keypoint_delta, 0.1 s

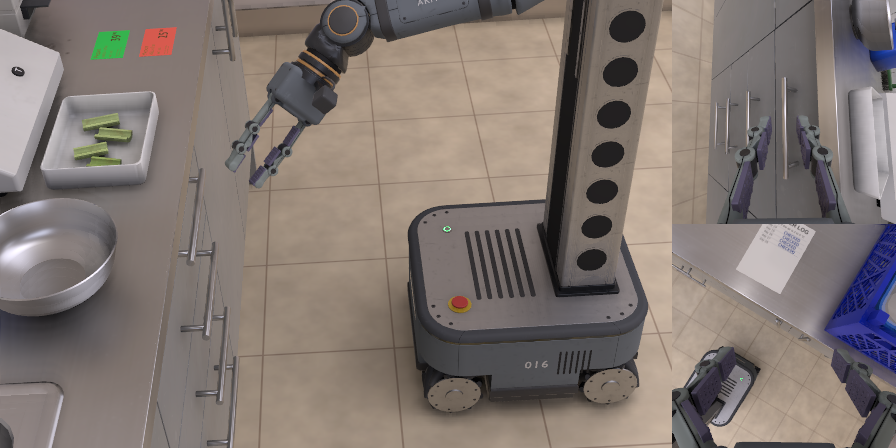R -210 674 1733, -38 90 -21, -52 -2 85, 106. L -162 807 1062, -62 61 -50, -69 -72 -2, 30. Camera 922, -4 65 76, 100 6 0

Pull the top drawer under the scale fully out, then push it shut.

R500500500 L480519499
